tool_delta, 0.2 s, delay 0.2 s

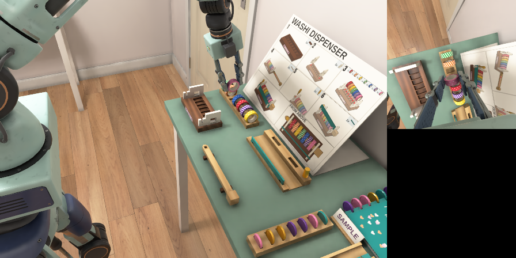R 124 577 864, 24 96 10, 91 -26 33, 40. Base. Camera 672, 0 67 74, 100 0 0

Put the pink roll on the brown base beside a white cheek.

R454429465505500500497 B500500500
